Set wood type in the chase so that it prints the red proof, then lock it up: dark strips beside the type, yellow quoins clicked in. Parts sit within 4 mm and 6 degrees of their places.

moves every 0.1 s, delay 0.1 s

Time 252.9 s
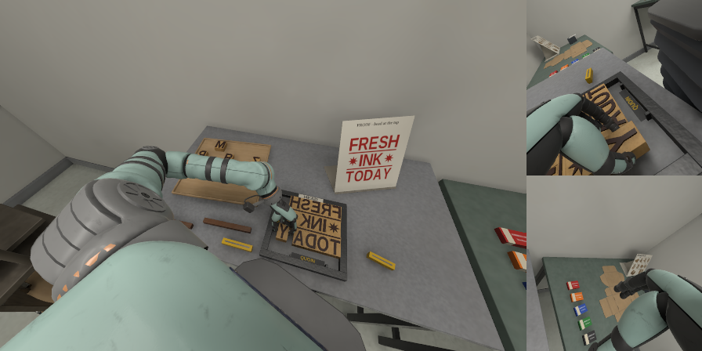C552 R620501266500600500597500525081t513490603i518589604m503590605e604487192 L514633302490594467404500527018t513481604i513440605m506462553e425584329 E535550

L500511499e501509494
L499506500501500500500e501505496
L500502501
L501500502
hold
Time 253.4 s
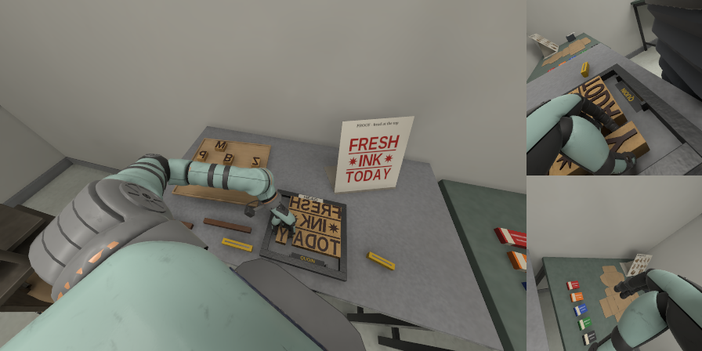C551 R620501266500600500597500525081t513490603i518589604m503590605e604487192 L514640302490594467404500527018t513481604i513440605m506462553e425588327 E535550

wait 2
L499499500t501492499i501508499
Lt500501500i500501500
Li500499500
Lt500501500i500499500
Lt500502500i500498500
Lt500503500i500498500
Li500498500
Li500498500m500501503
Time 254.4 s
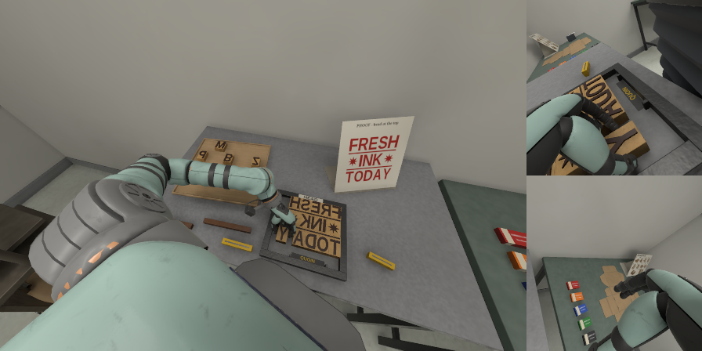C551 R620501266500600500597500525081t513490603i518589604m503590605e604487192 L515640302490594467404500527023t512485604i513437605m506462553e425588327 E535550

Lm500501506
Lm500501506
L500498499499500497500m500500505
L499497500498500492500m500500504
L498496501497500489500
